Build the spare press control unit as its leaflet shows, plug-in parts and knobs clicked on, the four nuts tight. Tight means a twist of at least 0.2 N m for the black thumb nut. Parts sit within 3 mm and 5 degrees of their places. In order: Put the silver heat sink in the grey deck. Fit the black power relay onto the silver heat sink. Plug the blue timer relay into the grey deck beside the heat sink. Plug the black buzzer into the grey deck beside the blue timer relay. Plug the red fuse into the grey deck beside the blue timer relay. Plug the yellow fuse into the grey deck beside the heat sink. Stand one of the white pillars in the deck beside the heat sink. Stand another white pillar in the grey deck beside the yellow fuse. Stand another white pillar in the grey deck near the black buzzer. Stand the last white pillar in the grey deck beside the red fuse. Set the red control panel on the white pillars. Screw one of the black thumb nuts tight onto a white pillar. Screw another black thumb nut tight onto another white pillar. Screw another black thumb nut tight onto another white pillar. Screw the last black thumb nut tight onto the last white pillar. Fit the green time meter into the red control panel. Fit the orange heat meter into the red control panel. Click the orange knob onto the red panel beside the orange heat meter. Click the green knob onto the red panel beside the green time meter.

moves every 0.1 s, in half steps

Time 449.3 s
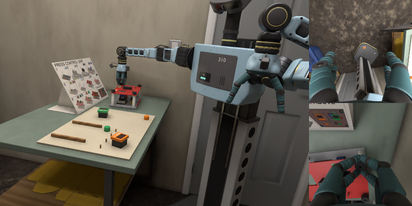C516 R450579640500600500517500599000t519495631i519505631m481505631r481494630e520521608 L580534403500600500409500541112t519566631i519434631m481434631r481566631e649509390

R503498499500648500500
R502498501500648500500e501504498
R502498501500648500500
R503498499500648500500i500481489
R503498499500648500500
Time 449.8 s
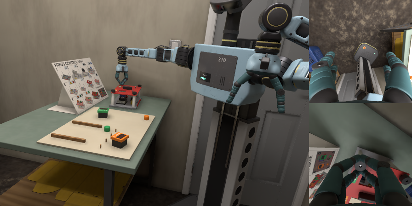C516 R450579640500600500598500520000t519495631i519505631m481505631r481495630e520521608 L580534403500600500409500541112t519566631i519434631m481434631r481566631e649509390

R502498501500648500500e503502499
R502496501500648500500
R502496501500648500500
R503498499500648500500e497504501
R503498499500648500500
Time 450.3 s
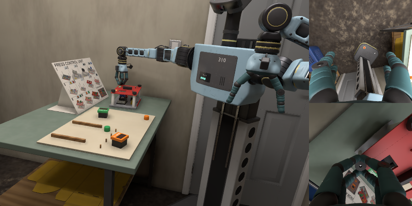C516 R450579640500600500564500423000t519495631i519505631m481505631r481495630e520521608 L580534403500600500409500541112t519566631i519434631m481434631r481566631e649509390

R503498499500648500500
R502496501500648500500e498502499
R502496501500648500500
R502498501500648500500
R501498498500648500500e496504499
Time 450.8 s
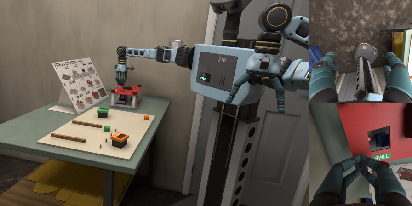C516 R450579640500600500461500408000t519496630i519503630m481505631r481495630e520522608 L580534403500600500409500541112t519566631i519434631m481434631r481566631e649509390

R501496498500648500500
R500496500500650500500
R502496501500648500500e498500499
R502496501500640500500
R502496501499600502500
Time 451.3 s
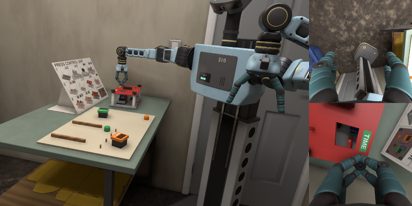C516 R450579640501600500400501491000t519496631i519503630m481505631r481495631e520522608 L580534403500600500409500541112t519566631i519434631m481434631r481566631e649510390

R502498501499554502500
hold
hold
R502496501500500500500
hold
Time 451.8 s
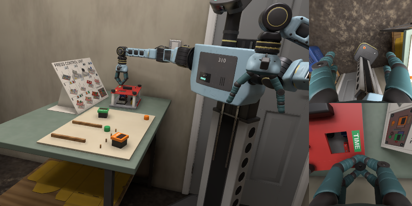C516 R450579640500600500401500515000t519496631i519503630m481505631r481495631e520522608 L580534403500600500409500541112t519566631i519434631m481434631r481566631e649510390

hold
R503496499500478500500t500510494i500486492m500483490r500516491
R503496499500450500500t499502498i500496497m500495496r500504497e498504499
R503496499500412500500t499493500i500507500m500507499r500494500
R503496499500380500500t499489501i500511501m500511501r500490501
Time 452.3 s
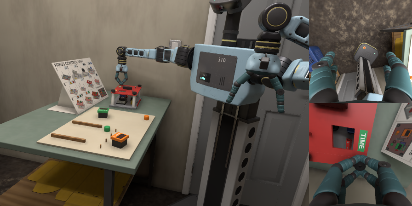C516 R450579640500600500400500491000t519495630i519504629m481503629r481495629e520522608 L580534403500600500409500541112t519566631i519434631m481434631r481566631e649509390

R504496499500360500500t499489502i500512502m500513502r500489502e500498500
R502498501500354500500t500492502i500510502m500510502r500491502
R502498501500352500500t500497501i500504501m500505501r500496501
R500498500500352500500t500501500i500501500m500501500r500499500e501504498
R503498499500350500500i500499500m500499500r500501500
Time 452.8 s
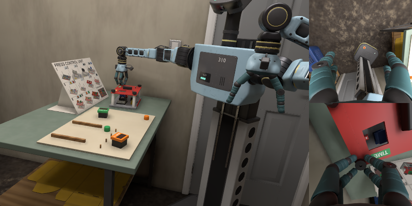C516 R450579640500600500459500409015t518485632i519516631m481516631r481485631e520521608 L580534403500600500409500541112t519566631i519434631m481434631r481566631e649510390

R503498499500350500500
R503498499500350500500i500499500r500501500
R503498499500352500500m500499500e500502500
R503498499500352500500
R502498501499352502500
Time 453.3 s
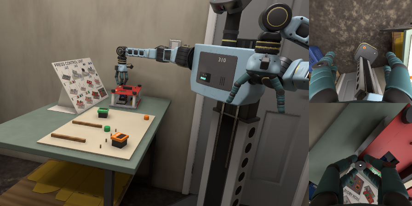C516 R450579640500600500570500429012t518486631i519515631m481514631r481486631e520522608 L580534403500600500409500541112t519566631i519434631m481434631r481566631e649509390

R502498501499350502500
R502498501499350502500e502498501
R503498499502350501500
R503498499502352501500
R503498499500352500500e498504499
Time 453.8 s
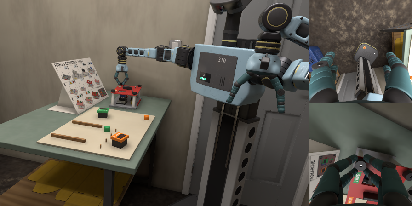C516 R450579640500600500595500530012t518486631i519514631m481514631r481486631e520521608 L580534403500600500409500541112t519566631i519434631m481434631r481566631e649510390

R502498501500352500500
R503498499500350500500
R502498501500350500500
R503498499500350500500e500500500
R503498499500352500500
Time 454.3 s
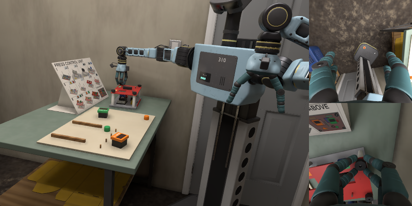C516 R450579640500600500516500599012t518486631i519514631m481514631r481486631e520521608 L580534403500600500409500541112t519566631i519434631m481434631r481566631e649509390

R503500499500352500500
R502498501500352500500e503502499
R502498501498350499500
R502498501498358499500
R503498499500400500500
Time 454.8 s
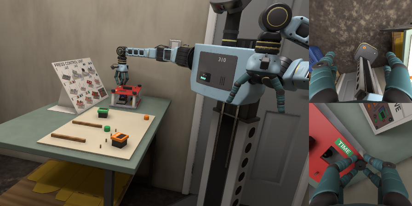C516 R450579640500600500421500562012t518486631i519514631m481514631r481486631e519521608 L580534403500600500409500541112t519566631i519434631m481434631r481566631e649509390

R503498499500448500500
hold
hold
hold
R502498501500504500500t500506500i500495500m500495500r500505500
R502498501500512500500
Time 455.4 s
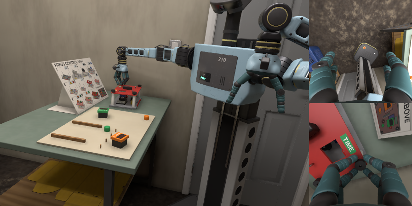C516 R450579640500600500414500551010t518487631i519514631m481513631r481487631e519520608 L580534403500600500409500541112t519566631i519434631m481434631r481566631e649509390

R503498499499530502500t500506500i500495500m500495500r500505500
R503498499499552502500t500506500i500494500m500495500r500505500e504508501
R503498499500588500500i500495500m500495500r500505500
R502498501500618500500t500502499i500498499m500498499r500502499
R502498501500638500500t500508496i500490496m500491496r500509496
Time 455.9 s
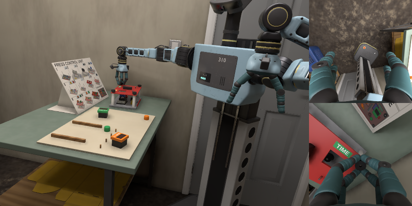C516 R450579640500600500437500578000t518493632i519507632m481508632r481493631e520521608 L580534403500600500409500541112t519566631i519434631m481434631r481566631e649509390

R502500501500646500500t500513494i500484492m500484492r500516492e500500500
R502498501500648500500t500515493i500480490m500480490r500520490
R502498501500648500500i500481490e503506499
R502498501502648501500r500518490
R503498499502648501500
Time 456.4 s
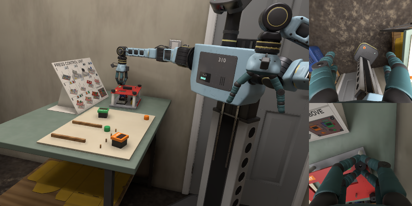C516 R450579640500600500547500588000t519495631i519506631m481506631r481495631e520521608 L580534403500600500409500541112t519566631i519434631m481434631r481566631e649509390

R503498499500648500500e502500501
R502498501500648500500
R502498501500648500500e501506498
R502498501500648500500
R503498499500648500500
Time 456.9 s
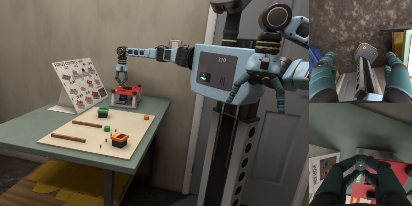C516 R450579640500600500600500499000t519495631i519506631m481506631r481495631e520521608 L580534403500600500409500541112t519566631i519434631m481434631r481566631e649509390

R502498501500648500500e498502499
R503498499500648500500
R503498499500648500500
R503498499500648500500e496502501
R502498501500648500500
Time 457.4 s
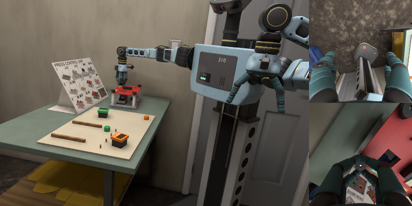C516 R450579640500600500546500411000t519495631i519506631m481506631r481495630e520521608 L580534403500600500409500541112t519566631i519434631m481434631r481566631e649510390

R502498501500648500500
R503498499500648500500t500512494i500484492m500483491r500515492e498504499
R503498499500650500500t500510495i500488494m500486493r500512494
R501496498500650500500
R501498498500650500500t500512494i500485492m500486493r500512494e496502499
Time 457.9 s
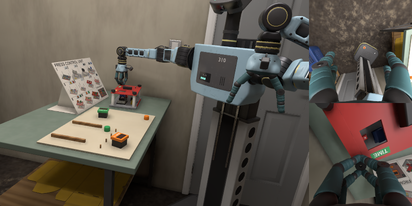C516 R450579640500600500442501418000t519495631i519503630m481506631r481498629e520522608 L580534403500600500409500541112t519566631i519434631m481434631r481566631e649510390

R501496498499648502500t500512494i500486492m500483491r500513493
R500498500499648502500t499511495i500488494m500484492r500511494
R502498501500640500500t499511495i500490495m500485493r500509495e501506498
R504498501500600500500i500488493m500483491r500511494
R503498499500554500500t500513494i500488493m500480490r500513493
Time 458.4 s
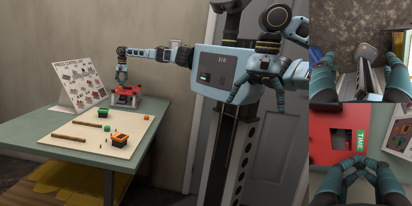C516 R450579640500600500400500506000t519493632i519501629m481507631r481499629e520522608 L580534403500600500409500541112t519566631i519434631m481434631r481566631e649509390

Rt500513494i500490495m500484492r500510495
Rt500515493i500489494m500481490r500511494
Rt500517491i500487492m500479488r500513492
Rt500516492i500487493m500480489r500511493
R502498501500498500500t500513493i500490494m500483491r500508495
R502498501500494500500t499501497i500503499m500496496r500495500
